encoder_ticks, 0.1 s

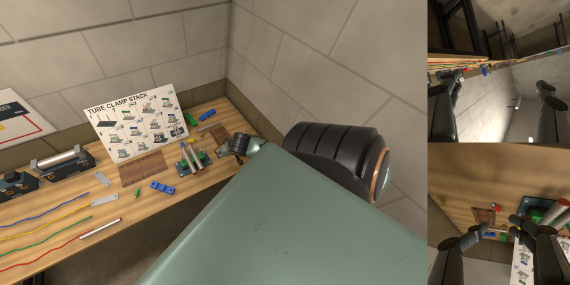R joints -30 42 116 9 -59 -52, 375 -436 126, 47 -26 -84, 23 96 -16, 34, tips 0 -26 145, 12 25 147, -12 25 147. L joints -42 21 104 -74 -51 5, 295 503 135, 63 72 -29, -66 70 29, 126, tips 0 75 145, 12 -74 147, -12 -74 147. Torso joints 932. Base. Head -47 54. Camera 88 -52 825, 40 -43 -81, -73 -68 0
1702,2522,3368,2152,1373,1452,34,0,-26,145,12,25,147,-12,25,147,1570,2282,3232,1211,1468,2107,126,0,75,145,12,-74,147,-12,-74,147,932,0,0,2048,1511,2663

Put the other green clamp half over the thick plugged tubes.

1710,2517,3361,2156,1370,1443,34,0,-26,145,12,24,146,-12,25,147,1576,2280,3230,1215,1469,2100,126,0,75,145,12,-74,147,-12,-74,147,932,44,-10,2049,1511,2663
